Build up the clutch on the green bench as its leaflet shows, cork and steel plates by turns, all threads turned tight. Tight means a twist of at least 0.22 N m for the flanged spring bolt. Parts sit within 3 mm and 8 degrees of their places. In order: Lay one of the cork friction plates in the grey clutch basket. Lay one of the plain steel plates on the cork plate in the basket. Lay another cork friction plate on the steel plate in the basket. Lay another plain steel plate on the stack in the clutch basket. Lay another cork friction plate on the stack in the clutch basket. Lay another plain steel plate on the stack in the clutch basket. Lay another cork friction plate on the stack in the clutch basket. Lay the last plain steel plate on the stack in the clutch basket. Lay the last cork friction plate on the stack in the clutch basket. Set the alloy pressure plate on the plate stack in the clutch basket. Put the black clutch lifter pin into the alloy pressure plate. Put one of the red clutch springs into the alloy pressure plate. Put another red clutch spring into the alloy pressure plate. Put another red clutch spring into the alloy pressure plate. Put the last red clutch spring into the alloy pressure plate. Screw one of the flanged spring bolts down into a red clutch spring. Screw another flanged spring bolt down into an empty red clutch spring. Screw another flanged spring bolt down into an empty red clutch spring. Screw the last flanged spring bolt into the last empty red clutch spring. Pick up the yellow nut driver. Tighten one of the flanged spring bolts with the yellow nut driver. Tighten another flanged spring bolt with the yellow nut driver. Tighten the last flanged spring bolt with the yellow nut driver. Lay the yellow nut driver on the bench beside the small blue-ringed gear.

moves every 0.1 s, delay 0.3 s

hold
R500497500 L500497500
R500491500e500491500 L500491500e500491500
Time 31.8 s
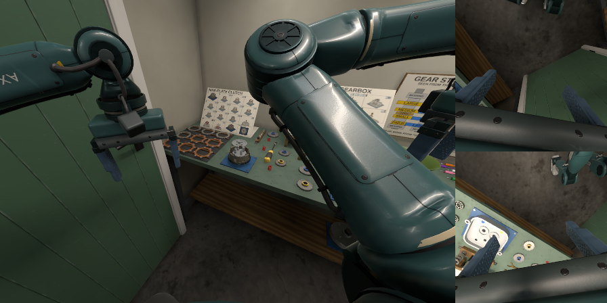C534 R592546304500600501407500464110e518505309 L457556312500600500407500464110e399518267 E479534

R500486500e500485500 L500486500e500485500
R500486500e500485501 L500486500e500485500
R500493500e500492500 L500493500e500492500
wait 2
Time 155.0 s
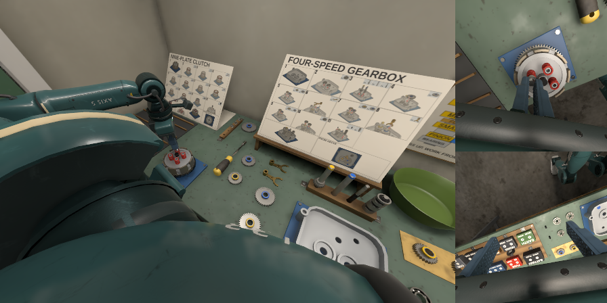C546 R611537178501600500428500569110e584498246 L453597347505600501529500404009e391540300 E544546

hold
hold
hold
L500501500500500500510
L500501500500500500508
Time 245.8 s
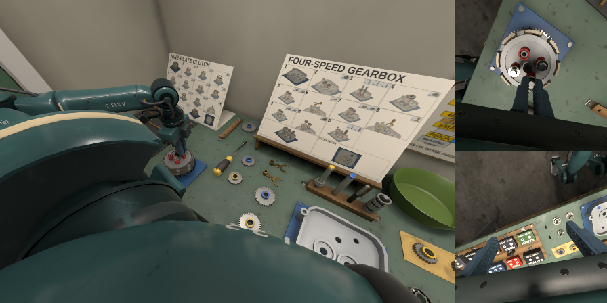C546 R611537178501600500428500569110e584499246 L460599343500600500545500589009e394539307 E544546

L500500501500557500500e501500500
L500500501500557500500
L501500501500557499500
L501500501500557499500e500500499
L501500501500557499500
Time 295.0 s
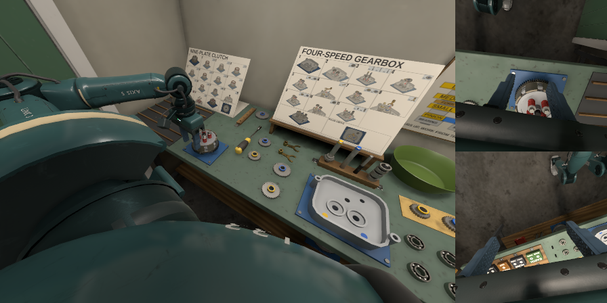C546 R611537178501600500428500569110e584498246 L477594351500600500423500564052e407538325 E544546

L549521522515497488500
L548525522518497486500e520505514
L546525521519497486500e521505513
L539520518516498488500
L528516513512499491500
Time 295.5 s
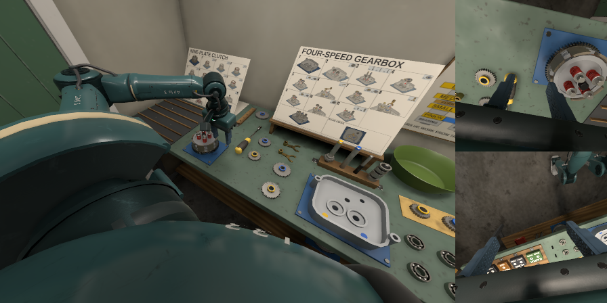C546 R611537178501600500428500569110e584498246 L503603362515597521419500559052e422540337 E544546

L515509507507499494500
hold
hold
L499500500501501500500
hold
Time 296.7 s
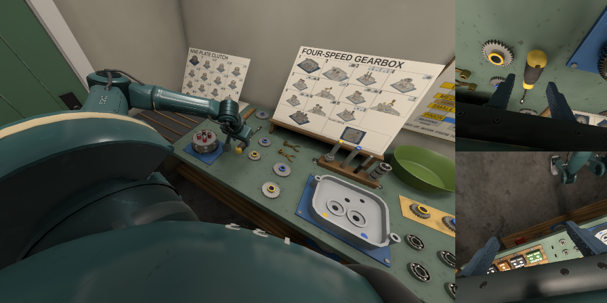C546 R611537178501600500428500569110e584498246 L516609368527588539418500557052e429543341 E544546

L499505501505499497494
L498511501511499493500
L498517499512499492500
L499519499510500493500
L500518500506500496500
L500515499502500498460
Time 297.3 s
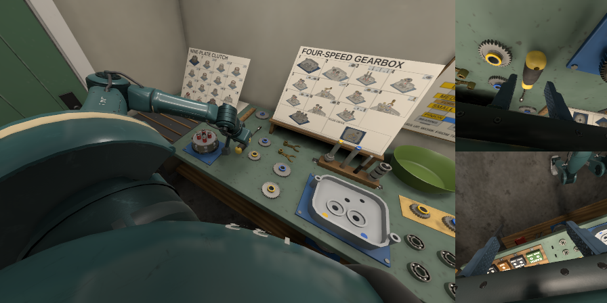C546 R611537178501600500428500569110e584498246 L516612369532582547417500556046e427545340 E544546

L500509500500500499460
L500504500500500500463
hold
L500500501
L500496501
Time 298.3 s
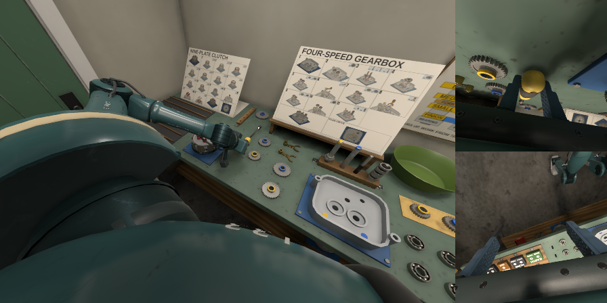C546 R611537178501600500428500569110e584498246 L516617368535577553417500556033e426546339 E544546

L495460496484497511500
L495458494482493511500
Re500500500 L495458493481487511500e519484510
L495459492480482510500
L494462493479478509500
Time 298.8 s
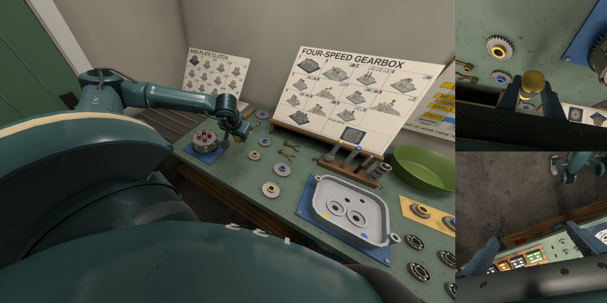C546 R611537178501600500428500569110e584498246 L513599366522591535415500553033e428540341 E544546

L494466493479475507500
L495469493478473505500
L496472492478473503500
L496475492478473501500
L496477492478473498500
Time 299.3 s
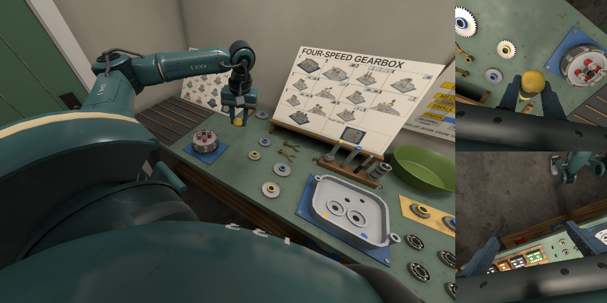C546 R611537178501600500428500569110e584498246 L510577362500600496401500514033e439533345 E544546

L496480493478473496500
L496484493478473494500
L496491493479473492500
L496498493480474490500
L497505494483477489500
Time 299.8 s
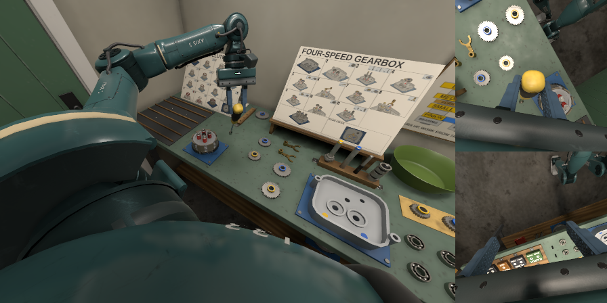C546 R611537178501600500428500569110e584498246 L508566358512592462405500470033e437534344 E544546

L498508495486479489500
L498510496490484492500
L498511498494490495500
L499507499497495497500
L500503500
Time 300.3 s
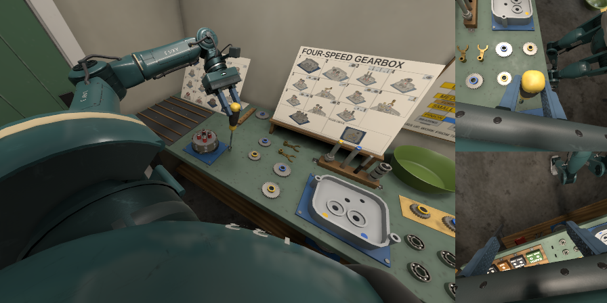C546 R611537178501600500428500569110e584498246 L507567355548571448426500433033e422538337 E544546

hold
L500500500
L500500499499501500505
L500502499495501495500
L499505499492500491500
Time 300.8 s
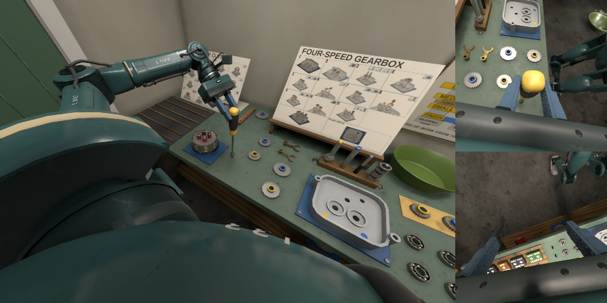C546 R611537178501600500428500569110e584498246 L507570354553567448431500428033e419538335 E544546

L499506500494499493500
L499505500
L500506499
L500507499501501501500
L500507500504500505500
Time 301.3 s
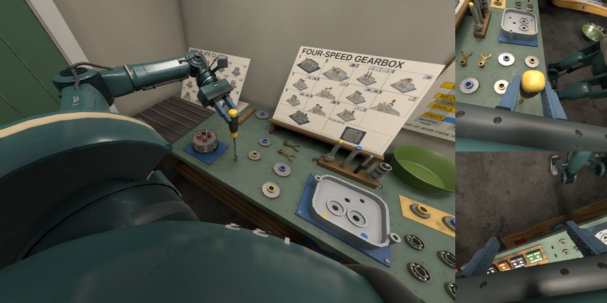C546 R611537178501600500428500569110e584498246 L506572354559557443431500428033e419539335 E544546

L500508501509500510500
L499508501514501516500
L498509501518501520500
Re500500500 L498509501520500522500e509492506
L498508501520500522500
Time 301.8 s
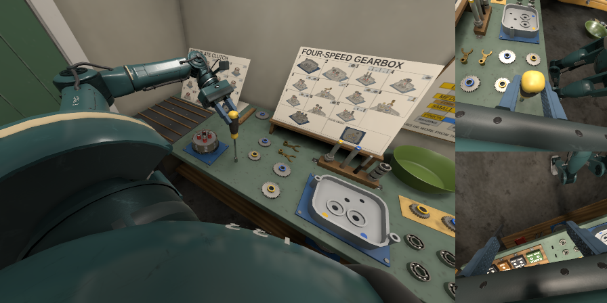C546 R611537178501600500428500569110e584499246 L507573354552569450430500428033e419539336 E544546

L498507502520500522500
L498506503520500521505
L498505503517500518500
L499505502514500514500
L499504502508500508500
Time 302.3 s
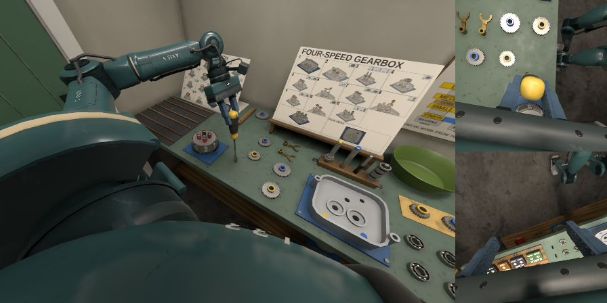C546 R611537178501600500428500569110e584499246 L506574355524594476430500428032e426535339 E544546

hold
hold
hold
hold
hold
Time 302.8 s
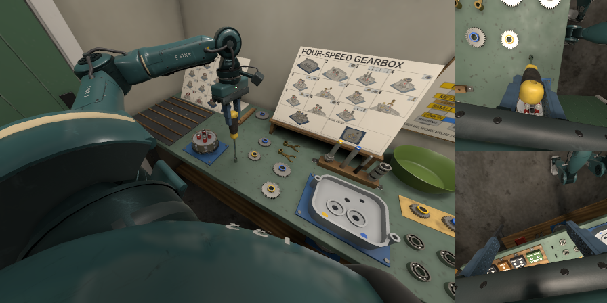C546 R611537178501600500428500569110e584499246 L506575355509599491430500428032e429534341 E544546

R500498501 L499502501
R500492501e500492500 L499496501e500492500
R500484500e500484500 L499487501e500483500
R500477499e500478500 L500477500e501477500
R500473499e500476499 L501472499e501477500
R500474500e500476499 L501473500e501476500
R500477500e500478500 L500476501e500477500
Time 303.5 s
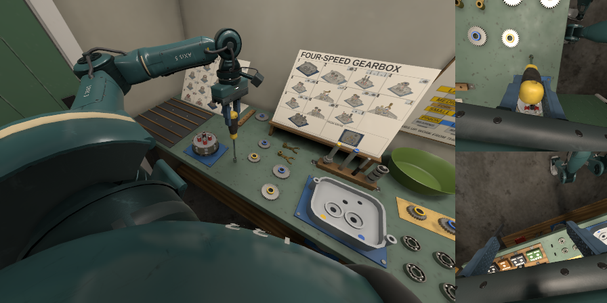C546 R611536178501600500428500569110e584498245 L505575355509599491430500428032e429534341 E544546

R500481500e500479500 L500480500e500479500
R500480500e500479500 L500480500e500479500
R500480500e500479500 L500480500e500479500
R500482500e500480501 L500481500e499480500
R500488500e501483502 L500487500e499482500
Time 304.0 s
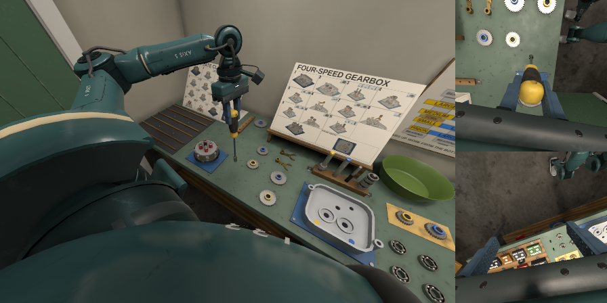C546 R611535178501600500428500569110e583498245 L505574355509599491430500428032e430533341 E544546

hold
hold
hold
hold
hold
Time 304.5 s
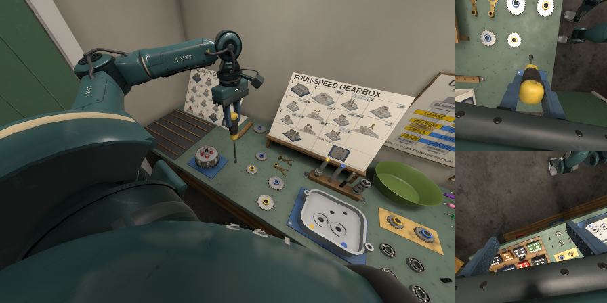C546 R611538178501600500428500569110e584499246 L505576355509599491430500428032e429534341 E544546

L499498501501490500490
L497498502501480500500
L496497503501473501500
L496497504500469501500
L496497505500468501500
L495498504500468501500
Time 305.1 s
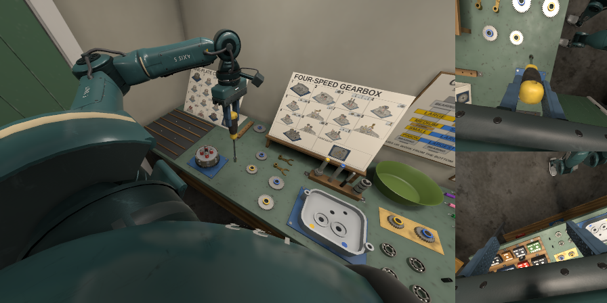C546 R611538178501600500428500569110e584499246 L505576356510599494445500417031e428534340 E544546

L495497504501468501500
L495497504501467501500
L496497504500467501500
L495498504500468501500
L495498504500468500500
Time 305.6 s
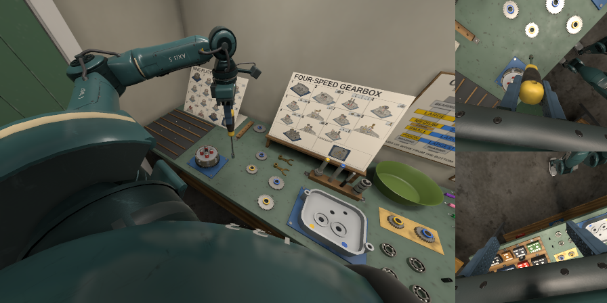C546 R611538178501600500428500569110e584499246 L502574358510600501500501400031e426534339 E544546

L495497503500468500500
L495497503499468501500
L495497503499468501500e500495499
L495497504500467501500
L495497504500467500500
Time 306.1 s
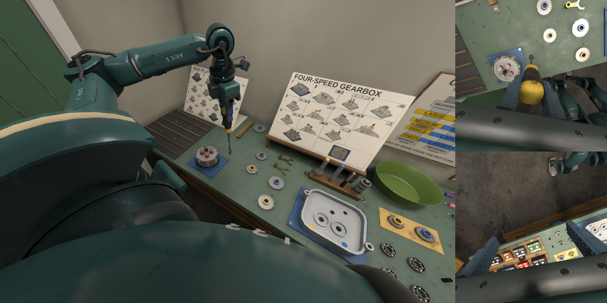C546 R611537178501600500428500569110e584499246 L500573360507600505556500417031e425535339 E544546

L495498503499468500500
L494498503499468501500
L494497503499468501500
L495497503500468500500
L494497504500467500500
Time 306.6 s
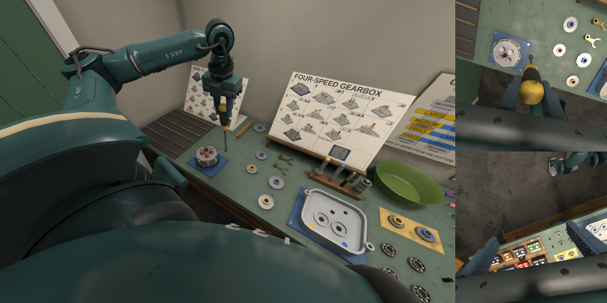C546 R611537178501600500428500569110e584498246 L497572362502600506593500462031e425533339 E544546

L494498504499467500500
L494498504499468500500
L494498503499468500500
L493497504500468500500
L492497505500468499500
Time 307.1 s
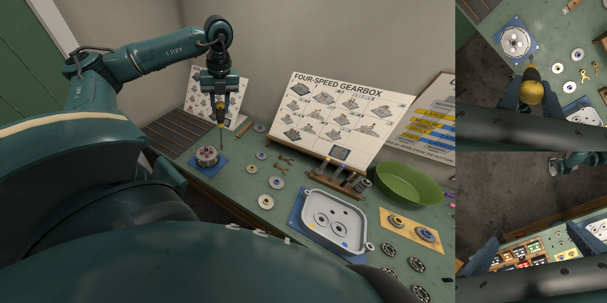C546 R611537178501600500428500569110e584498246 L494571364499600505598500521031e425533339 E544546

L492497505499468499500
L492498505499467499500
L491498506500467500500
L488499508500469500500
L480500514500473499500
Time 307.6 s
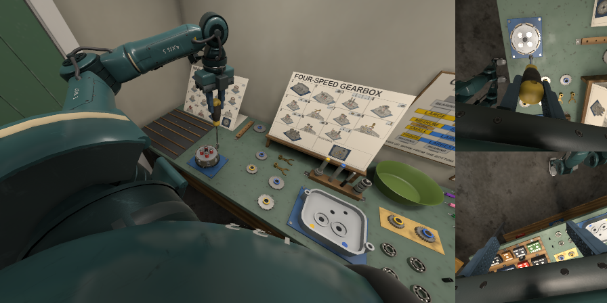C546 R611537178501600500428500569110e584498246 L490569366497600502570500571031e424533338 E544546

L472502519500478499500
L472506519500487500500
L478509515
L488507508
hold
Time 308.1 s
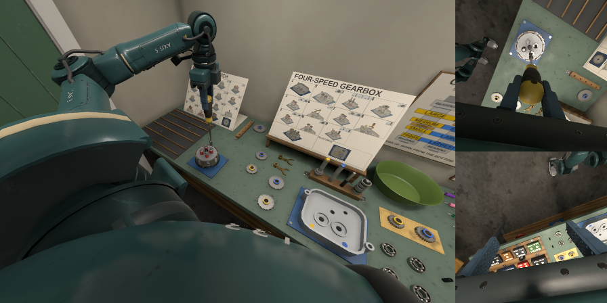C546 R611537178501600500428500569110e584498246 L479570374498600500527500596031e419535335 E544546

L500500500
hold
hold
L501502500
L502504500
L502505500
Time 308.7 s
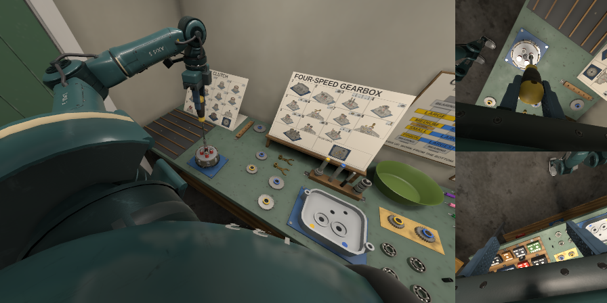C546 R611537178501600500428500569110e584498246 L476572376497600500527500596031e418535334 E544546

L501504500
L500504500
L500503500
L500503500
L500502500
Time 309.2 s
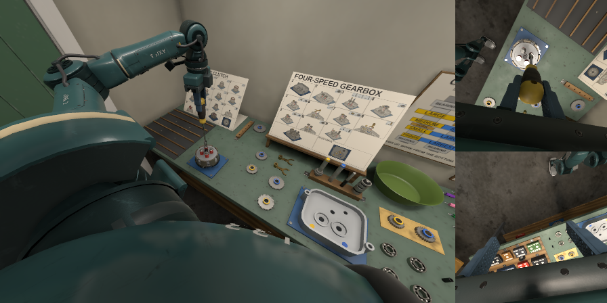C546 R611537178501600500428500569110e584498246 L476575376497600500527500596031e418536334 E544546

hold
L500500500
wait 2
L500501500
L500502500500503499500
L500502499500519499500
L500500499500536500500
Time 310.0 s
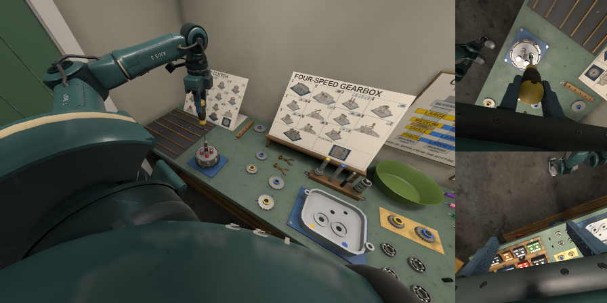C546 R611537178501600500428500569110e584498246 L476576376497600500527500596031e417536334 E544546

L501500500500545500500
L501500500499546500500
L500500500500546499500
L500500499500547499500
L500500500500547499500e498498498
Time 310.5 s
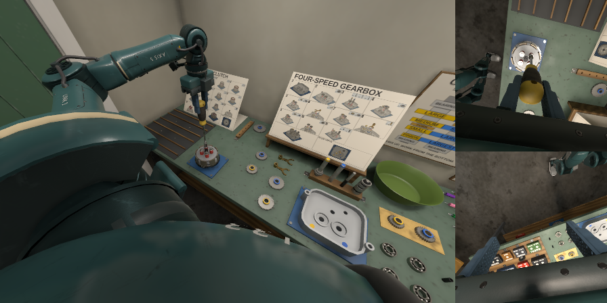C546 R611537178501600500428500569110e584498246 L476576376498600501571501570031e417536334 E544546

L500500500500547500500
L500500500500547499500
L500500500500547499500
L500500501500547499500
L500500501500547499500
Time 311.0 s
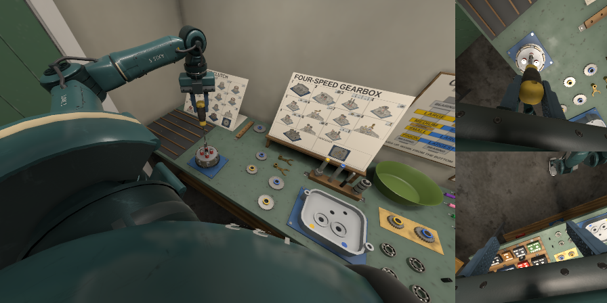C546 R611538178501600500428500569110e584499246 L476577376499600502600501493031e416537333 E544546

L501500501500547499500
L501500501500547499500
L501500501500547499500
L501500500500547498500
L501500500500547498500
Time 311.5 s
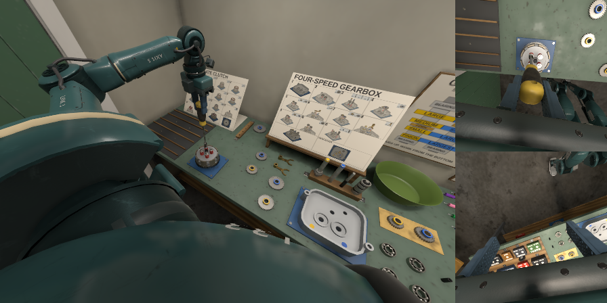C546 R611538178501600500428500569110e584499246 L476577376500600501554501416031e416537333 E544546

L501500500500547499500
L501500501500547499500
L501500501500545499500
L501500500500530499500
hold
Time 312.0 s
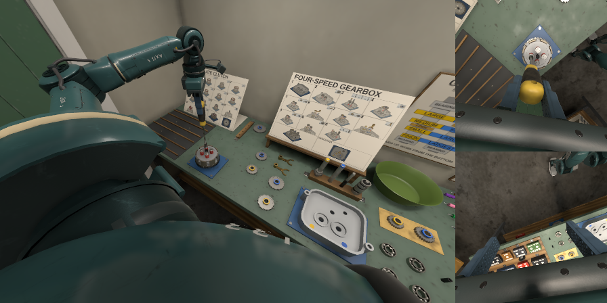C546 R611538178501600500428500569110e584499246 L475577376501600500482501402031e416537333 E544546

hold
hold
L502500500500499499500
L502499500500495499500
L502496500500495499500
L501493500
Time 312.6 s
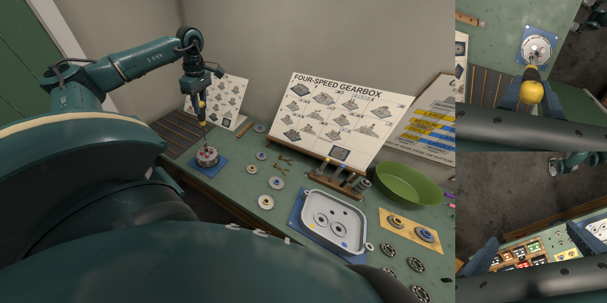C546 R611538178501600500428500569110e584499246 L475577376501600500452500412031e416537333 E544546

L501490500
L501490499501496499500
L500493497500480500500
L500497495500462500500
L500500494500453500500
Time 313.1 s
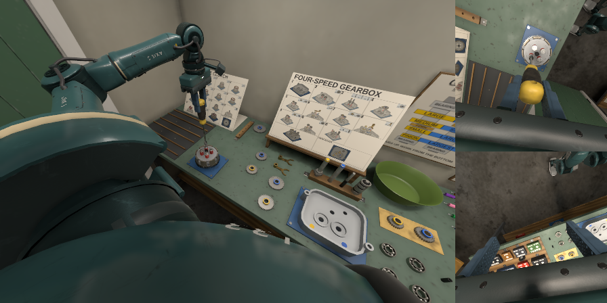C546 R611538178501600500428500569110e584499246 L476573376502600500457501410031e416537333 E544546

L501500493500451500500
L501500493500451500500
L501500493500451500500
L501499494500451500500
L501499493500451500500
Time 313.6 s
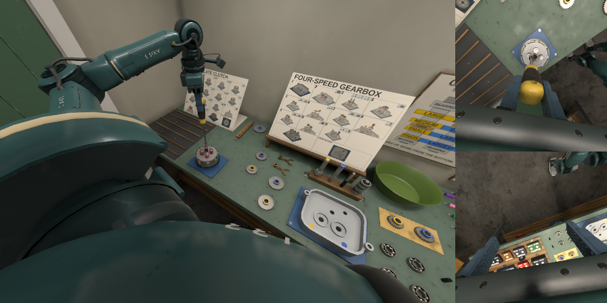C546 R611538178501600500428500569110e584499246 L476573373502600501526501403031e415537332 E544546

L502500493500450500500
L502500494500450500500
L502499494500451500500
L501499494500451500500
L501500494500451500500
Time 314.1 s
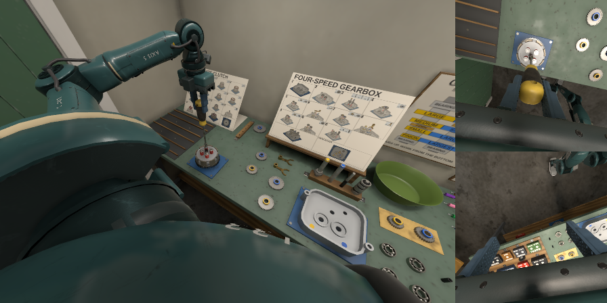C546 R611538178501600500428500569110e584499246 L477573370500600502592501460031e414537332 E544546

L501500494500450500500
L502499494500450500500
L502499494500451500500
L502500495500451500500
L501500497500454500500
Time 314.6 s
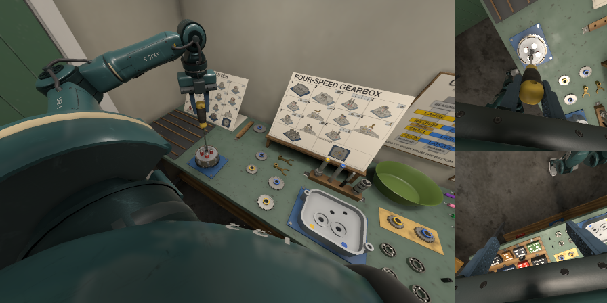C546 R611538178501600500428500569110e584499246 L478573366498600502584501554031e415537332 E544546

L500501499500470500500
L500503500
hold
L500501500500500500500
hold
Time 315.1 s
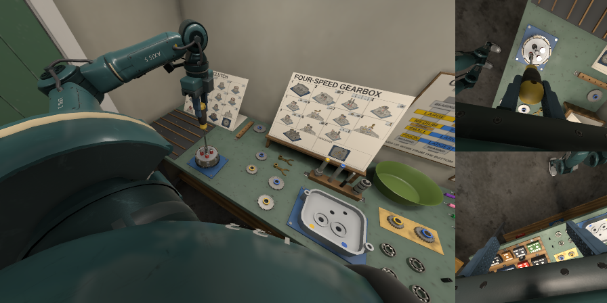C546 R611538178501600500428500569110e584499246 L478573365498600500537501593031e415537332 E544546

hold
L499501500
L499502500
L499503499
L499503499
L500503500
L500503500
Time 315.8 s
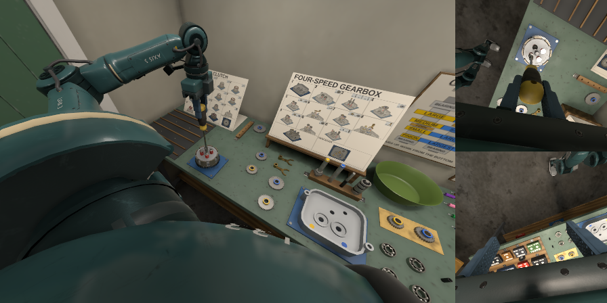C546 R611538178501600500428500569110e584499246 L478574365498600500537500593031e414537332 E544546

L500502500
L500502500
hold
hold
hold
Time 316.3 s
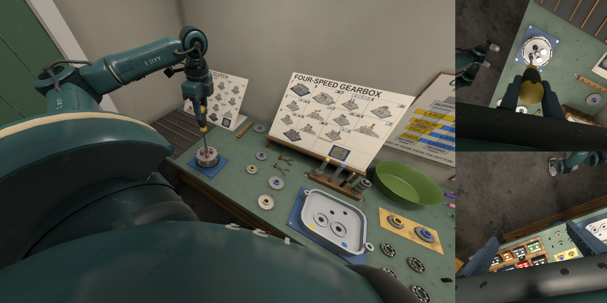C546 R611538178501600500428500569110e584499246 L478576365498600500537500593031e414538331 E544546

L500501500
L500502500500503500500
L500502500500519500500
L499500499500536500500
L499500499500545500500
L499500500500547500500
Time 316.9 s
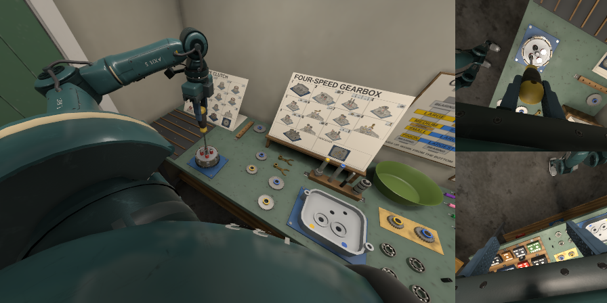C546 R611538178501600500428500569110e584499246 L478577365498600501547501588031e414538331 E544546

L500500500500547500500
L500500500500547500500
L500500500500547500500
L500500500500547500500
L500500500501547500500
